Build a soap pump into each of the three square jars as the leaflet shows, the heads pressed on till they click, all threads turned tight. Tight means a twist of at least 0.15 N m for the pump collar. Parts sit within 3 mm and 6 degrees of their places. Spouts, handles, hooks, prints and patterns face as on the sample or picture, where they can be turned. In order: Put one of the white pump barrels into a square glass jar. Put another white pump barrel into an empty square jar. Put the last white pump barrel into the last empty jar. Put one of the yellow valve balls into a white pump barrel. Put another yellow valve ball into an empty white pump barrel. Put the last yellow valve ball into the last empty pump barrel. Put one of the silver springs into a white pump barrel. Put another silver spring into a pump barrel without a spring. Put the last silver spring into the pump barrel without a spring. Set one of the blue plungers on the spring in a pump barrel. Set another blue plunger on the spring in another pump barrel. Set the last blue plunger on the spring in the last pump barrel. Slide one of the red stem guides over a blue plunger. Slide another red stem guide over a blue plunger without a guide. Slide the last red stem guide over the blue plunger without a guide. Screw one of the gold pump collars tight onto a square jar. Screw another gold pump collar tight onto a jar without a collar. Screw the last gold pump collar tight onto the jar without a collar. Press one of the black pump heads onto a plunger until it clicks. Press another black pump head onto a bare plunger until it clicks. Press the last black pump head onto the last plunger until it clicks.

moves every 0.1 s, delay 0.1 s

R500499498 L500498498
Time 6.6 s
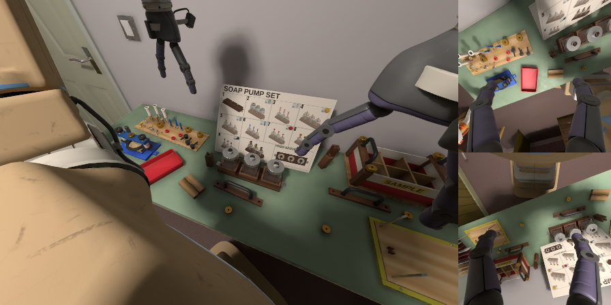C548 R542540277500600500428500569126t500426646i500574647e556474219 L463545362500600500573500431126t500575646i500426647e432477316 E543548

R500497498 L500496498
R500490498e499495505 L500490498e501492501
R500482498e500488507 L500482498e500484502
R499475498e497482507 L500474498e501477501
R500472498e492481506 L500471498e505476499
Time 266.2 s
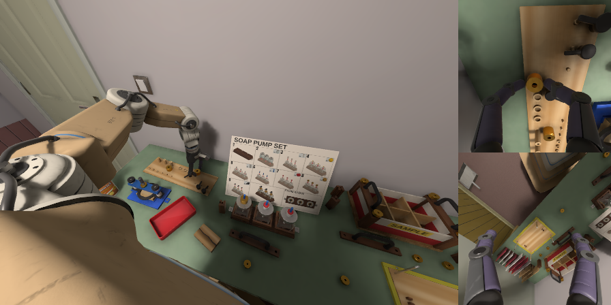C542 R602565232500600500462500593126t500426646i500574647e611491178 L460647379500600500464500407030t500523645i500477646e432546344 E538542

Lt500496501i500504501
Li500504500
Lt500490496i500516494
Lt500479490i500533483
Lt500470483i500544472
Li500543474
Lt500470484i500543474
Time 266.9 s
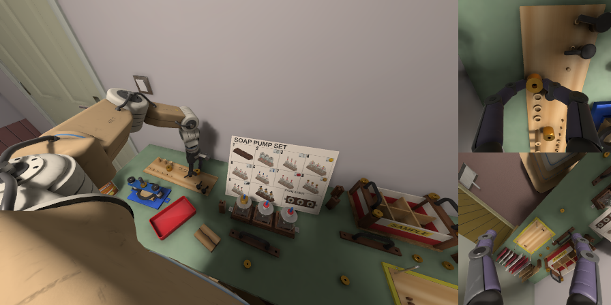C542 R602565232500600500462500593126t500426646i500574647e611491178 L460647379500600500464500407022t500519645i500480646e432546344 E538542

hold
hold
L500493499
L500485499
L500471499
L500459498
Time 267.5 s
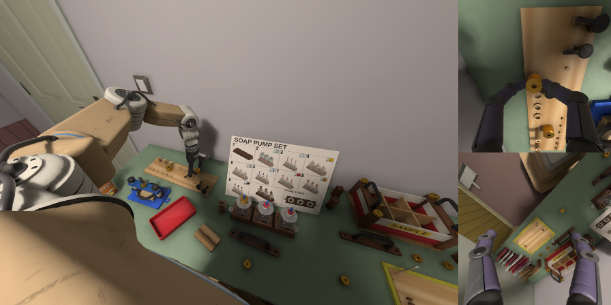C542 R602565232500600500462500593126t500426646i500574647e611491178 L460645379500600500464500407022t500519645i500480646e431544344 E538542

L500451498
L500446498
L503443497499503501500e498470498
L507446494499506501500e502466497
L517453486500508501500e507468497
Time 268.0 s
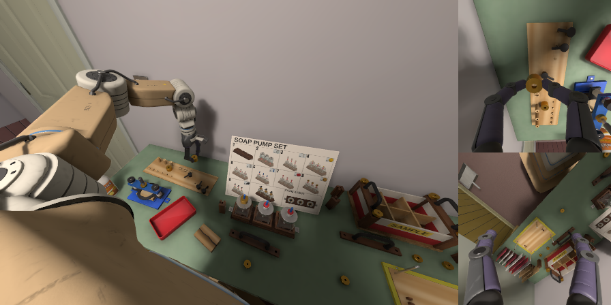C542 R602565232500600500462500593126t500426646i500574647e611490178 L461617379500600501462501408022t500519645i500480646e426529342 E538542

L528463477500509501500e513472498
L537478470499510500500e520478500
L541492467499511500500e524486502
L544500465499512500500
L544502465499513500500
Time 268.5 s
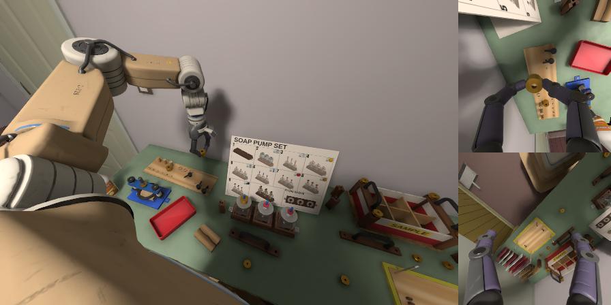C542 R602565232500600500462500593126t500426646i500574647e611491178 L475605368500600501448500415022t500519645i500480646e431519342 E538542

L544503465499513500500
L544503465500513499500
L543503465500513499500
L543503465499513499500e542498497
L543503466499512500500
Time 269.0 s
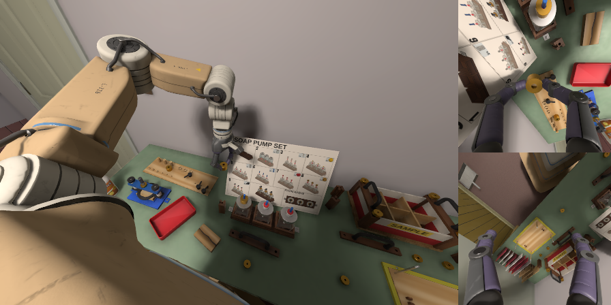C542 R602565232500600500462500593126t500426646i500574647e610491178 L498607350499600501430500429022t500519645i500480646e448519343 E538542

L543503466500511500500
L543503466500510499500
L541503467500508499500
L539502469499507499500e541503484
L533502473499505499500e536502483
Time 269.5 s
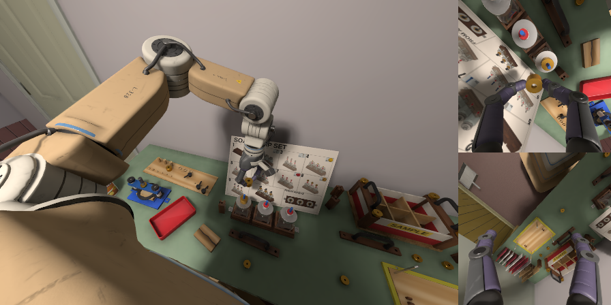C542 R602565232500600500462500593126t500426646i500574647e610491178 L521610333499600501417500444022t500519645i500480646e472519338 E538542

L525501479
L515501487
L506500494
L501499498
hold
